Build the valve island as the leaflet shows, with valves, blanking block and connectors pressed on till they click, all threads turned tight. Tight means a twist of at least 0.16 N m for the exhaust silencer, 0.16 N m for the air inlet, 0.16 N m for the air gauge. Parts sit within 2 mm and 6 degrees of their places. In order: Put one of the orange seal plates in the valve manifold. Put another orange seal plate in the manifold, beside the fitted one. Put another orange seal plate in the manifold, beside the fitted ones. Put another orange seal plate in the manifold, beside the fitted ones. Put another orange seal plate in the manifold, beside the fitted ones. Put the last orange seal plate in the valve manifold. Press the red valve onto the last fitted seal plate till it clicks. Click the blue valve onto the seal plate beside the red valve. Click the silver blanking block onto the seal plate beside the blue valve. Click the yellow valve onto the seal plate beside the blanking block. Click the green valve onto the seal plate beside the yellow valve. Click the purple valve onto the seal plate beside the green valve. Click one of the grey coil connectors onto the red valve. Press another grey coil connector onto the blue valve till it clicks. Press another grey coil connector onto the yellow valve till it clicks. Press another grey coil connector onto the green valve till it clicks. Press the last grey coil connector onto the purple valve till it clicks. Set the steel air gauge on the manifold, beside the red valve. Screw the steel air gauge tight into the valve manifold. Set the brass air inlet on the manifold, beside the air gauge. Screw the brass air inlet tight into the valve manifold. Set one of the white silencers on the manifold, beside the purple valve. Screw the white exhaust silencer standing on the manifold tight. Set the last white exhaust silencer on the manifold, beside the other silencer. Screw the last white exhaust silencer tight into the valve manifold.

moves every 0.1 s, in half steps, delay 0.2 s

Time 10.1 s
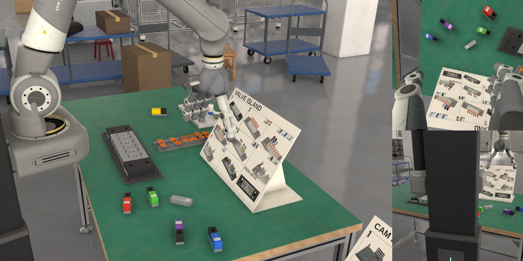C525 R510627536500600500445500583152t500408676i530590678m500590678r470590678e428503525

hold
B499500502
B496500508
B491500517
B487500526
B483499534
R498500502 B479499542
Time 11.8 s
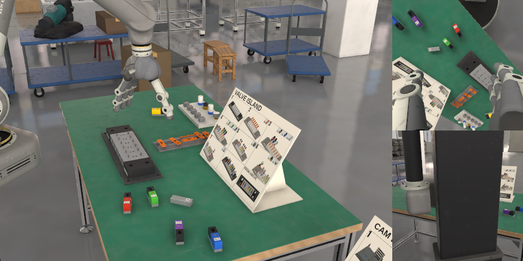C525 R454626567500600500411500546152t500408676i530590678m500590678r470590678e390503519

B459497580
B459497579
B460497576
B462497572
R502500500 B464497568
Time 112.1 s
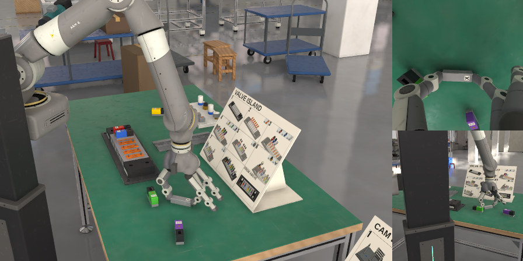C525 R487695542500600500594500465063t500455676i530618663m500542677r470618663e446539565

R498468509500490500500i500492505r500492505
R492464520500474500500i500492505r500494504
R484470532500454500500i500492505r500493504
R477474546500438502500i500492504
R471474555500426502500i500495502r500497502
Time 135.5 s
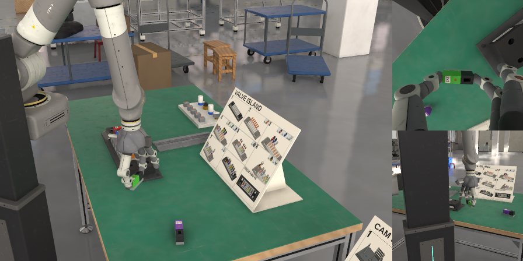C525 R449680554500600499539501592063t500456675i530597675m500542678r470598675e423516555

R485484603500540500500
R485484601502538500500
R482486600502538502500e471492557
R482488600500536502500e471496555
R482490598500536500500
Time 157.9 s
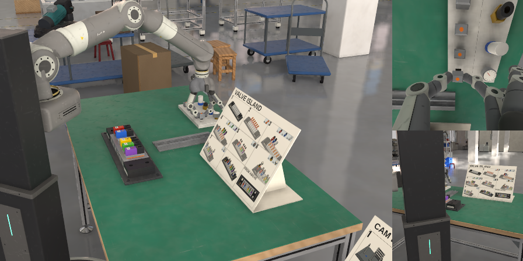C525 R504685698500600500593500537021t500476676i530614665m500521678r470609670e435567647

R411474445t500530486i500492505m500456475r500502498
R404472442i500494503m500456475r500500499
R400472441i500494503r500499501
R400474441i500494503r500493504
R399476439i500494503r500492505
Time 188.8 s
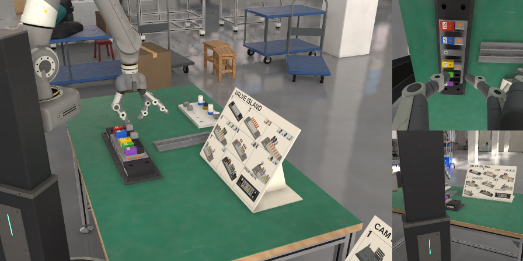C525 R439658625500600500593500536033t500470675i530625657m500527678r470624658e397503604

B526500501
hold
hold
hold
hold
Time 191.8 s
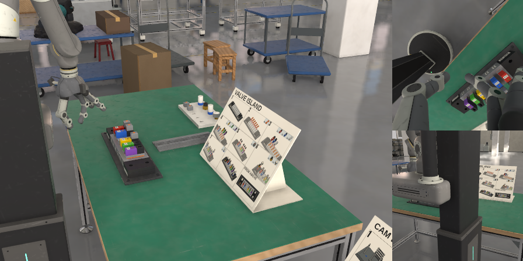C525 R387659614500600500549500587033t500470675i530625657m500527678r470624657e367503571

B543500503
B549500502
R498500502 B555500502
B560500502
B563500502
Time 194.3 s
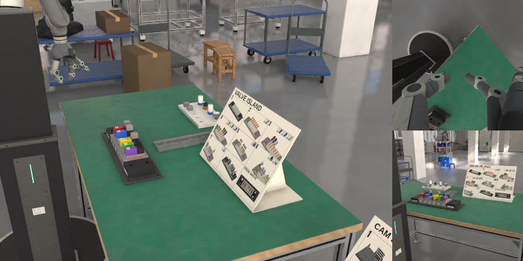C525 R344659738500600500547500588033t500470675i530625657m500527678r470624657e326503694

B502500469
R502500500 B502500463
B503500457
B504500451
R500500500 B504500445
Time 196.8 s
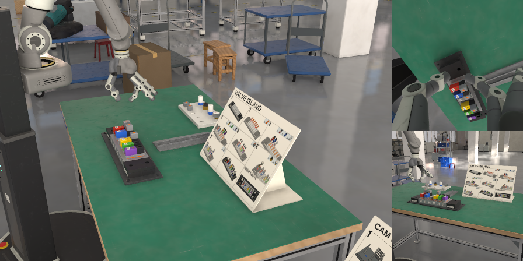C525 R424658674500600500599500488033t500470675i530625657m500527678r470624657e376503675

B503499460
R500500502 B502499467
B501499474
B501499481
B501499488
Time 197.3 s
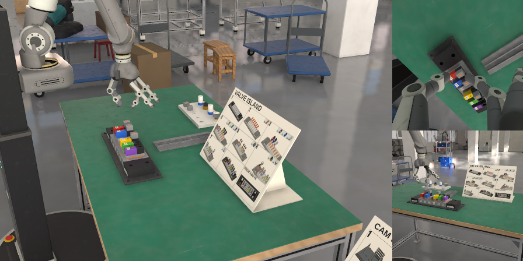C525 R427659659500600500596500471033t500470675i530625657m500527678r470624657e380503669

R500500502 B500499495
hold
hold
hold
hold
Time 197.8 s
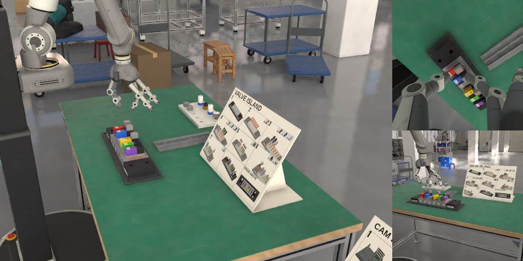C525 R428658656500600500595500468033t500470675i530625657m500527678r470624657e381503667

R508494511500498500500t500499500m500501500 B500500500
R519490525500494500500
R533498542500488500500
R546512556500484500500m500501500
R562518571500482500500
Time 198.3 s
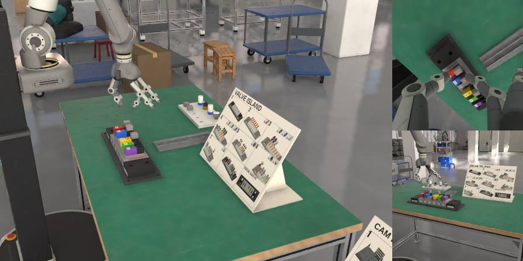C525 R429658657500600500595500469034t500470675i530625657m500527678r470624657e381503668

R569520584500480500500
R572522589500478500500
R572522589500476498500
R573522587502476498500
R573522587502478500500
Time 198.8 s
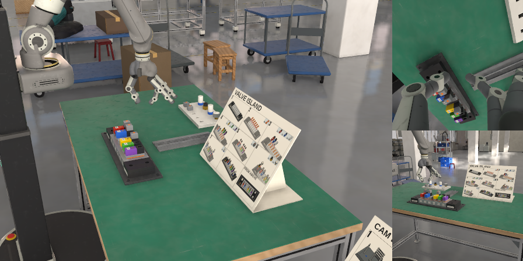C525 R444661676499600500599501485036t500470675i530625657m500529678r470625657e393510678

R571522587502478500500
R571524587502476498500
R571524587502478498500
R573524587502478498500
R573524585502478498500
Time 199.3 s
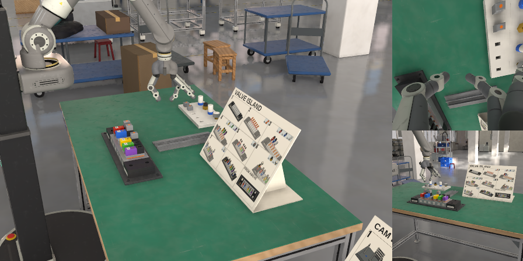C525 R467668703499600500599501510036t500470675i530625657m500529678r470625657e407522689

R568524582502478498500
R560520573500480498500
R552518563500484498500
R540522547502488498500
R529524531502492498500
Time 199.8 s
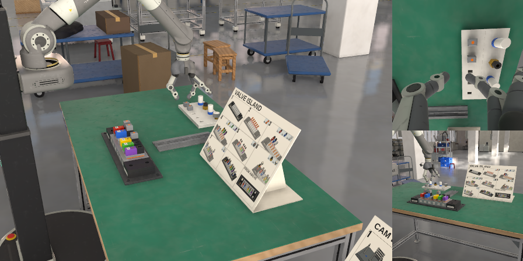C525 R485675726499600499595501530036t500470675i530625657m500529678r470625657e418539700

R515524515502496498500
R503524505
R500514500
hold
hold
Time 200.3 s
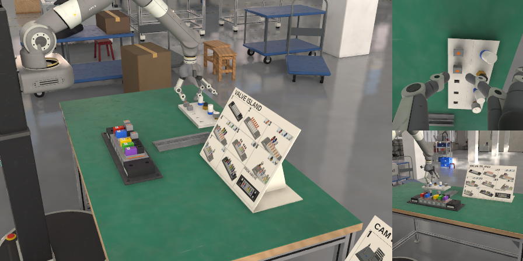C525 R492681734500600499593501537036t500470675i530625657m500529678r470625657e423549704

R498500500
hold
hold
hold
R500510500
R500522500
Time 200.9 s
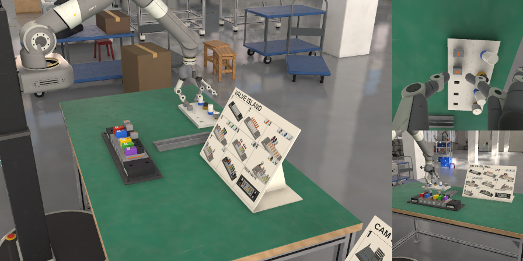C525 R492682734500600500593500537036t500470675i530625657m500529678r470625657e423549704

R502530500
R502530500t500503500m500496500
R500526498t500511500m500488500
R500518500
R498510500t500504501m500498500
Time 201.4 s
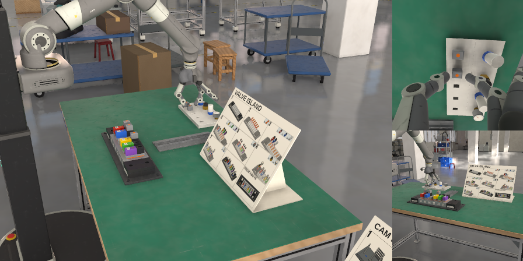C525 R492687734500600500593500537036t500470675i530625657m500529678r470625657e425553704

Rt500499500i500498502m500499499r500498501
Ri500497503r500497503
Rt500502499i500496503m500494499r500495504
Rt500503499i500497503r500494505
Ri500497502m500496499r500497502
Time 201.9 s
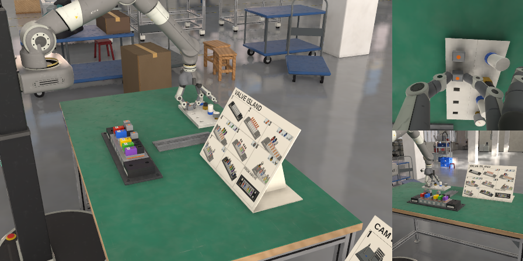C525 R492690734500600500593500537024t500475676i530623658m500522678r470623658e425555705

Ri500496503
hold
R500496500t500505499i500497502m500495499
R500480498t500508498i500495504m500490497r500503497
R498460492t500509497i500492505m500487495r500499500
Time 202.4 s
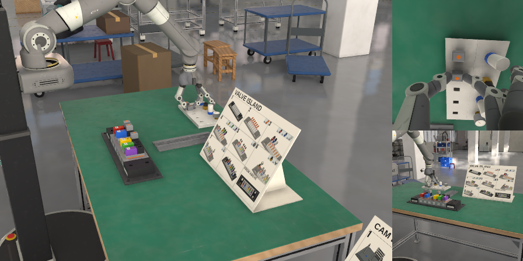C525 R492690734500600500593500537023t500475676i530617663m500521678r470614666e425555705

R488452474500498500500i500492505m500488496r500498501
R479452449t500509497i500492505m500485495
R469454423500498502500t500518493i500494504m500471487r500504497
R461456404500496502500t500528487i500494504m500457476r500505497
R457462391t500530485i500493504m500455474r500504497
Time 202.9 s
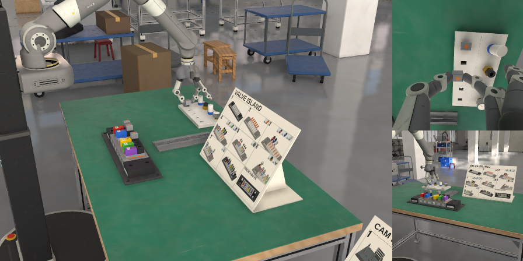C525 R489680726501600500593500538021t500477676i530607670m500521678r470606671e422545700

R456468387i500494503r500502499
R455474385t500529486i500495502r500499501
R455478385498502502500i500496502r500496503
R455480385i500497502r500498501
R455482385500502502500
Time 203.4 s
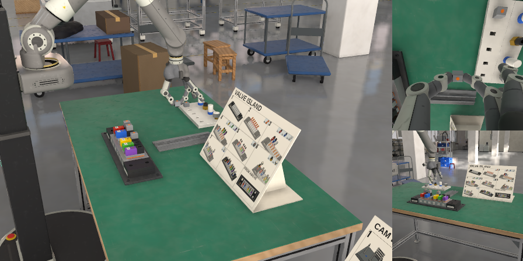C525 R478671698501600500592499539019t500478675i530598675m500520678r470610669e414527683

R455484385
R455484383i500499500r500497501
R457484382r500495503
R459486384r500494503
R459488384498502500500r500494503
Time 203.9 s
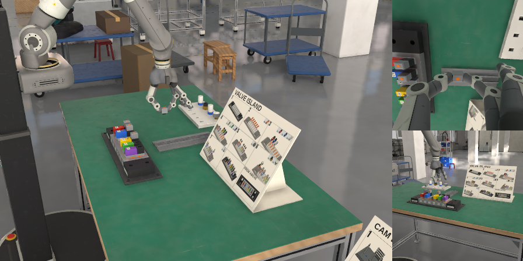C525 R464666663500600501592500538019t500478675i530595676m500520678r470605671e407518666

R459490382
R459492384i500499500r500496502
R457496391
R454504407r500497501
R454512426
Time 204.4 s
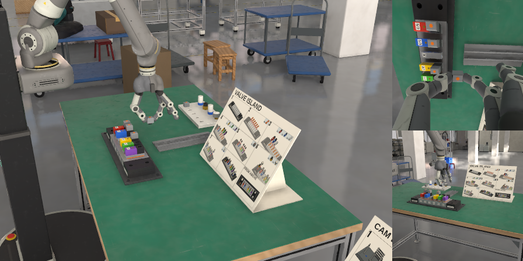C525 R453663630500600500593500538019t500478675i530594676m500520678r470598675e399513650

R461526453
R474538475r500499500
R490538490
R498530498
R500514500
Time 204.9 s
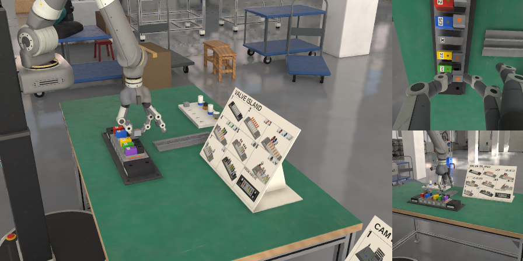C525 R443669616500600500593500537019t500478675i530594676m500520678r470595676e398515640

hold
hold
hold
R500500500
hold
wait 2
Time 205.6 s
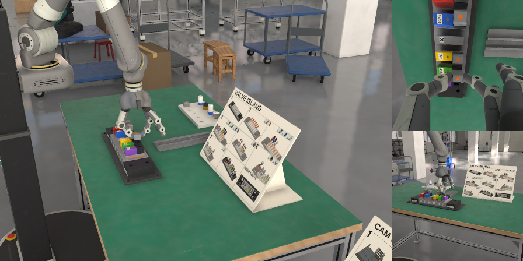C525 R443672615500600500593500537019t500478675i530594676m500520678r470595676e400517638

hold
R498502500503502495500
R496502499505502493500
R496504499
R498506500500500498500
R500510502500500498500
R500510500
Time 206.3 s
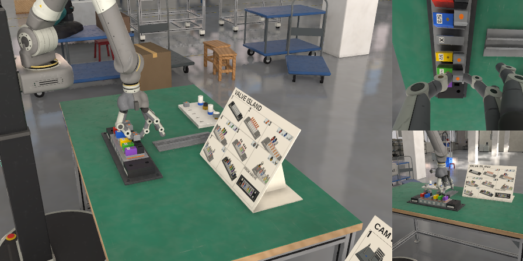C525 R442673615503600502593496537019t500478675i530594676m500520678r470595676e399517636

R500508500
hold
hold
R500508500
R500512500
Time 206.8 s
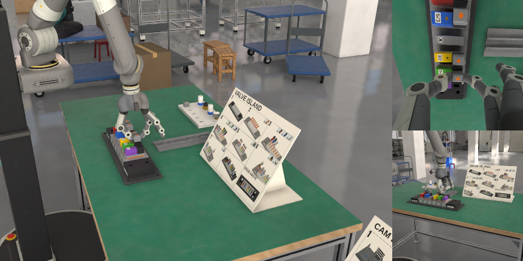C525 R442674615504600502593496536019t500478675i530594676m500520678r470595676e399518635

R498516500
R498518500
R498518502t500520492m500466484
R500508502t500506498m500489497
R500504502t500499500m500501500
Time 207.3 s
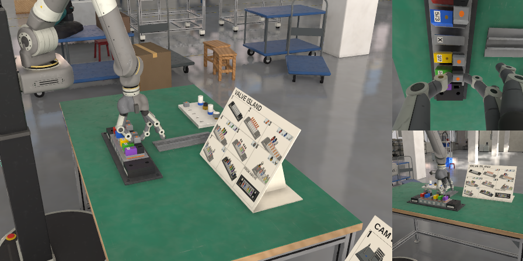C525 R442676615504600502593496536018t500478674i530594676m500520678r470595676e400519634

R500502500t500498500m500502500
Rt500497500m500503500
Rt500496500i500502499m500504500r500502499
Rt500494501i500515492m500505500r500514492
Rt500493501i500517491r500520489
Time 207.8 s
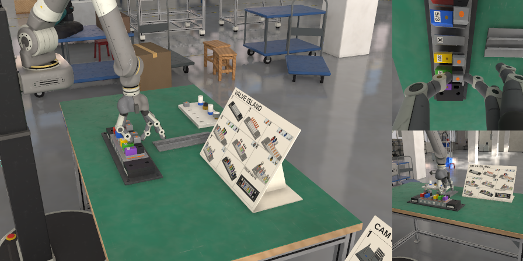C525 R442676615504600502593496536025t500475675i530594676m500524678r470595676e400518634

Rt500493501i500521488m500502500r500518490
Rt500494501i500517488r500513491
R500492500500500502500t500495501i500512491r500511492
R500474500497500507500t500495501r500508493
R504460507495500507500t500500501i500505496m500501500
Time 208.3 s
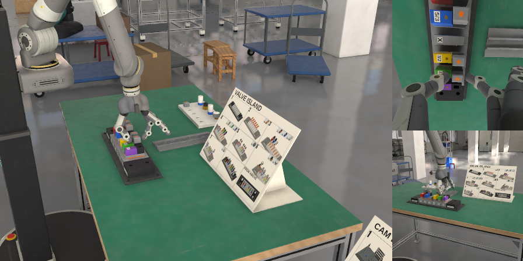C525 R442675615504600502593496536036t500469675i530619662m500528678r470617663e400518634

R510458527t500502500i500503497r500503498
R517464550500500502500t500503500
R526470574i500503497
R534478595
R537490609
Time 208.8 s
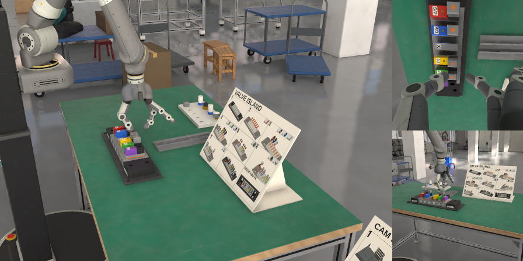C525 R444666621500600500593500536038t500468676i530622660m500528678r470625657e397514643

R538500613
R540508614
R540514614
R538516615
R538516613
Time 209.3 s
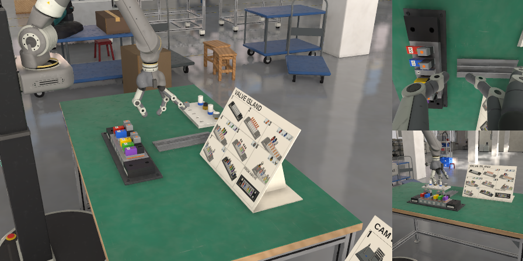C525 R455664650500600500593500536037t500469676i530622659m500529678r470625657e400513659

R540514612
R540514612
R538514615
R538516613
R540516612
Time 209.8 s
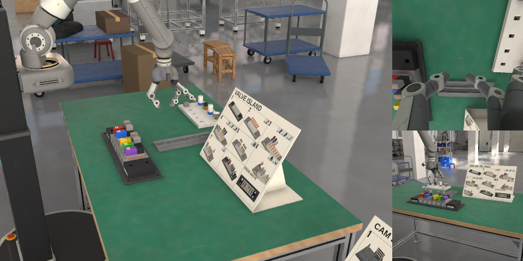C525 R466669682499600500593501536037t500469676i530622659m500529678r470625657e408520675

R540516612
R538516613
R538516613
R538516611
R536514603
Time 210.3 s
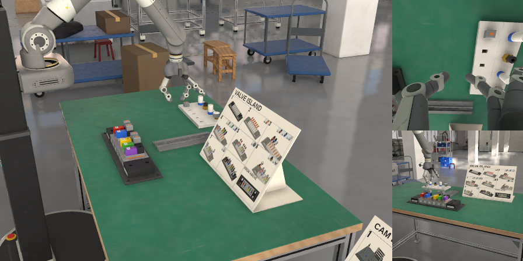C525 R476673714499600500593501536037t500469676i530622659m500529678r470625657e414531692

R531512590
R526512576
R520516557
R514520536
R506524517
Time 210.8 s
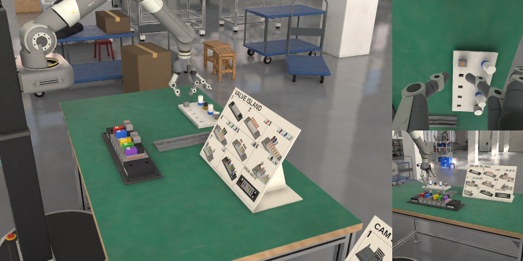C525 R486677740499600500593501536037t500469676i530622659m500529678r470625657e418545706

R501520504
R500512498
hold
hold
hold
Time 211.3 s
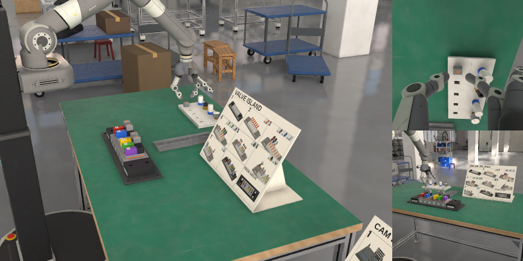C525 R487682745500600500593500536037t500469676i530622659m500529678r470625657e420550709

hold
R500510500
R500522500498498500500
R502530500
R502532502500500500500t500505500i500502498m500495500
R500526500t500512500m500488500
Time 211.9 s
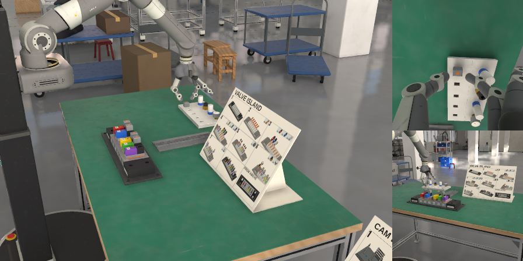C525 R487685745499600500593501537037t500469676i530622659m500529678r470625657e421552710

R498518498t500512500m500488500
R500508500t500503499i500502498m500496499r500498501
R500504500t500501499i500501499m500498498r500496503
Ri500500499r500494505
Ri500500499
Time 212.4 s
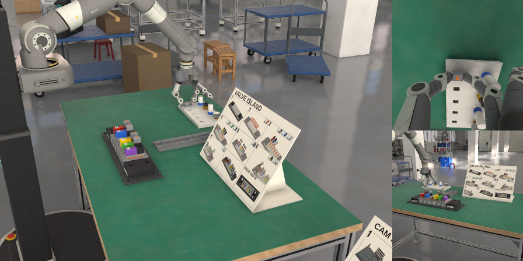C525 R488690745500600500593500537023t500476676i530621661m500522679r470623658e422556711

Ri500501499r500495504
hold
hold
R500478498t500504499i500503498m500494499r500498502
R499456494t500507498i500499500m500489497r500493505
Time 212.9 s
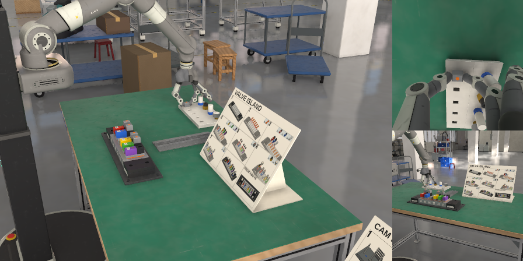C525 R488691745500600500593500537023t500475676i530616664m500522677r470617663e423556711

R494446473t500508497i500496503m500488496r500492505
R487448446500502500500t500511496i500494504m500484494r500492505
R480452414t500520492i500493505m500471487r500493504
R473458393t500529486i500494504m500457476r500493504
R471468383t500529486i500493504r500492505
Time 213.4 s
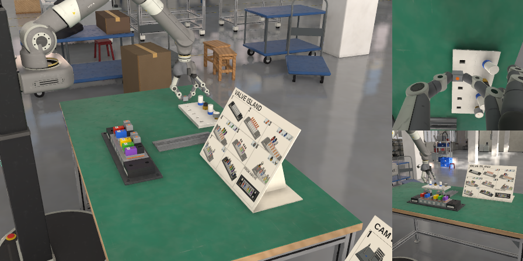C525 R486679737500600500593500536021t500477675i530612667m500521678r470608669e419546706

R471476381t500529486i500494504r500492504
R469480380i500494503m500457476r500493503
R466482378i500494503
R466484378
R468486378i500496502r500499501
